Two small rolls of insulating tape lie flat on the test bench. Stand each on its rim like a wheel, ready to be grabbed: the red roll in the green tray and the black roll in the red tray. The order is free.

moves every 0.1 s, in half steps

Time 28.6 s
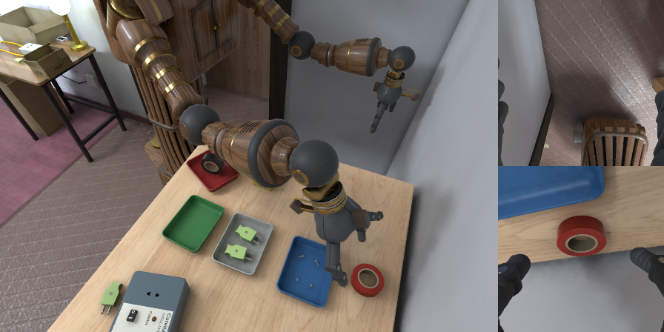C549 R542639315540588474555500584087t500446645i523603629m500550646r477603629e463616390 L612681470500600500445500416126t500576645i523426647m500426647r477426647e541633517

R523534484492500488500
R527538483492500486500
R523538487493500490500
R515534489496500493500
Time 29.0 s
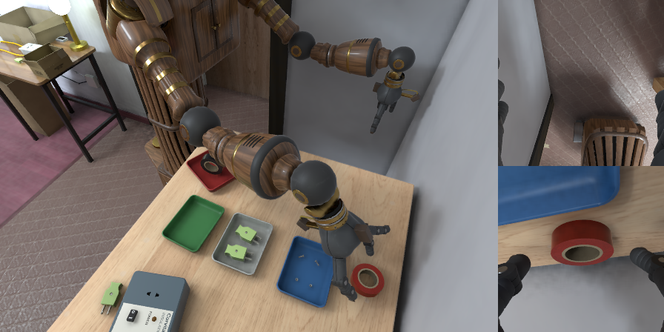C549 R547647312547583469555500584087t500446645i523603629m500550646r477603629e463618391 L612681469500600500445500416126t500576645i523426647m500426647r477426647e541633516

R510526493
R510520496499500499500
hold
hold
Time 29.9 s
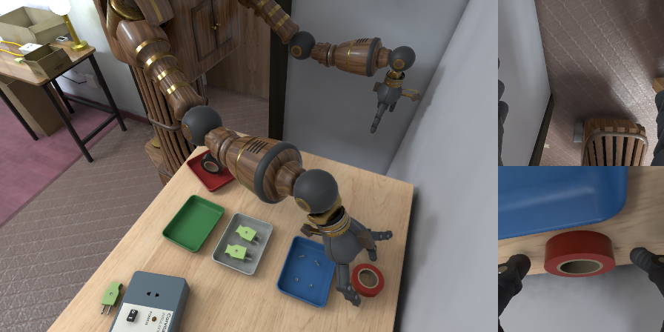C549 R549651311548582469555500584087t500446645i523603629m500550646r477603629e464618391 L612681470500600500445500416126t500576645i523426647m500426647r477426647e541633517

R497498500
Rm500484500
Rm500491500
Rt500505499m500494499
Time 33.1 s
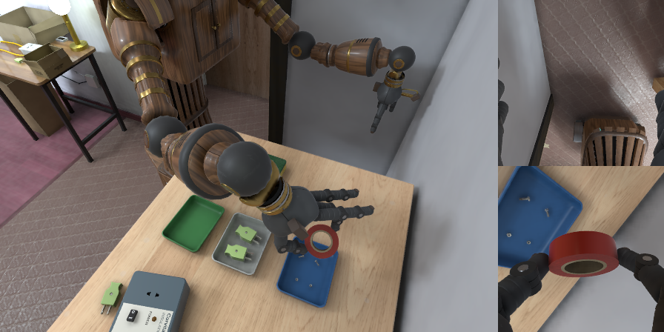C549 R521625320554584501580448531054t500465645i523603629m500537647r477603629e444616380 L612681470500600500445500416126t500576645i523426647m500426647r477426647e541633516

R430482522531520495500
R427484522533520497500
R427486524533518497500
R426490526533516500500
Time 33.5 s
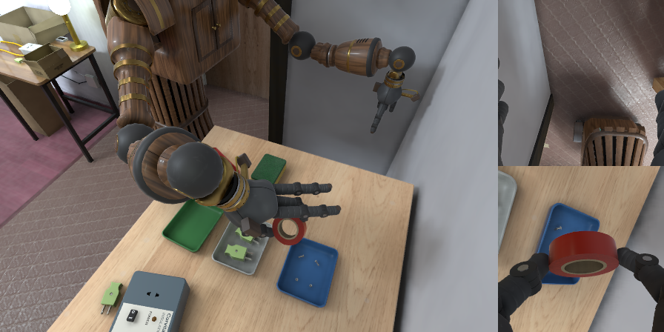C549 R506622325557581512581442506054t500465645i523603629m500537647r477603629e428617376 L612681470500600500445500416126t500576645i523426647m500426647r477426647e541633517

R421492527533516500500
R423496526533518500500 L500498500
R420500523534518501500 L500500497
R420502523535516503500
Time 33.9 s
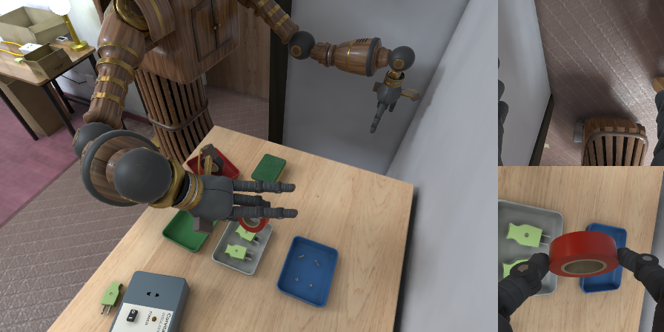C549 R489621331559577524581444481054t500465645i523603629m500537647r477603629e406615375 L612681470500600500445500416126t500576645i523426647m500426647r477426647e541633517

R424504524535514503500
R427508524534512504500
R430512525534512507500
R434516523535512508500
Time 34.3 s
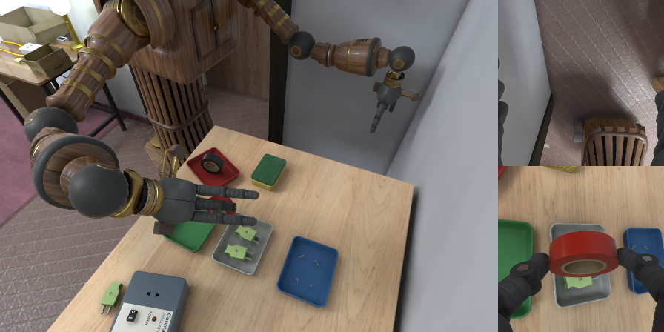C549 R473624337559572537580456460054t500465645i523603629m500537647r477603629e385604376 L612681470500600500445500416126t500576645i523426647m500426647r477426647e541633517

R440518521535510508500 L500498500
R446520518535508508500 L501498501
R453524517535508511500
R458528514534508512500
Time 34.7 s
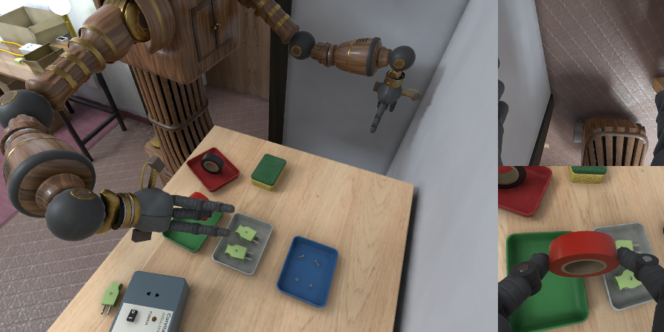C549 R462629341557565551579475444054t500465645i523603629m500537647r477603629e376594378 L613681470500600500445500416126t500576645i523426647m500426647r477426647e541633517

R467532512531506512500
R473532509528504512500
R481534506522502509500 L500498500
R493532504518502508500
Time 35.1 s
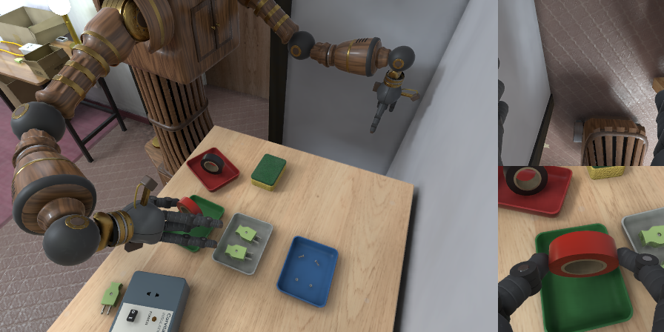C549 R456636342554558561578492438054t500465645i523603628m500537647r477603628e378602379 L612681470500600500445500416126t500576645i523426647m500426647r477426647e541633516

R501520501510500505500 L501500501
hold
hold
hold
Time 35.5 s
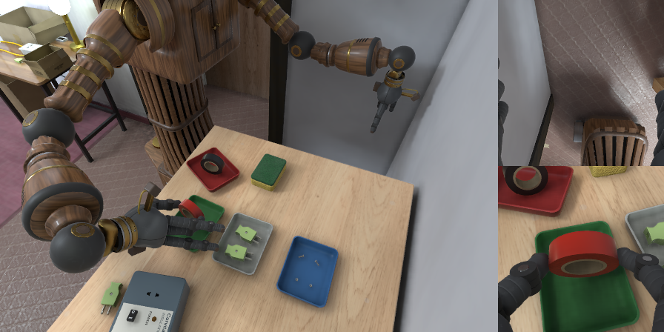C549 R457637342553557563579495438054t500465645i523603628m500537648r477603628e381607379 L612681470500600500445500416126t500576645i523426647m500426647r477426647e541633517

R499498501
hold
R497506500 L499500499
R497520500
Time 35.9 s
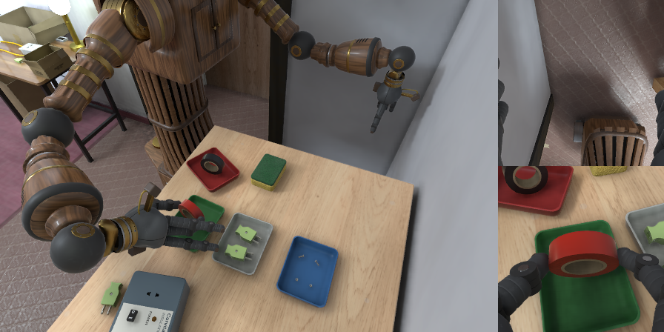C549 R457639342553557563579495438054t500465645i523604628m500537648r477604628e381607379 L612681470500600500445500416126t500576645i523426647m500426647r477426647e541633517

R497528500
R499526501
R499520501
R499512501
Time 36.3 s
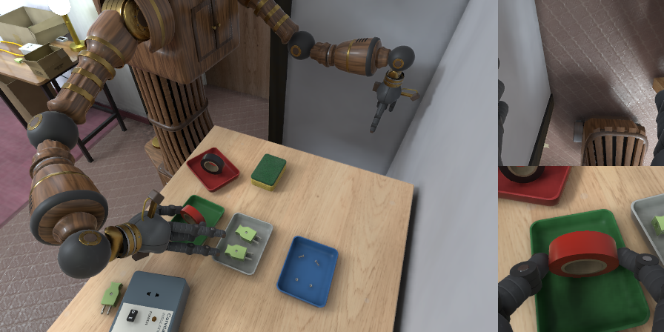C549 R457644343553557563579495438054t500465645i523604628m500537648r477604628e382610380 L612681470500600500445500416126t500576645i523426647m500426647r477426647e541633517

R499508499
L501500499
hold
R499500501
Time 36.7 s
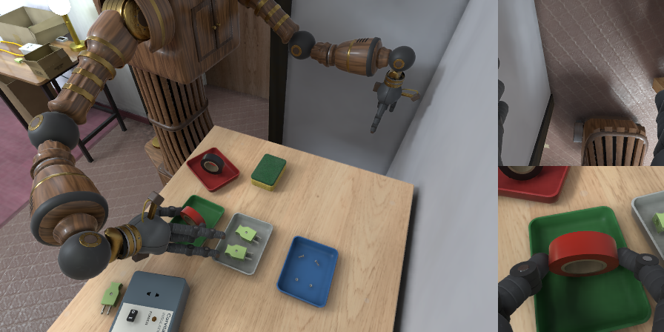C549 R456645342553557563578495438054t500465645i523604628m500537648r477604628e382610380 L612681470500600500445500416126t500576645i523426647m500426647r477426647e541633516

hold
hold
Rt500480500i500501499m500516500r500501499
R501500501t500471497m500519499
Rt500471497m500519499
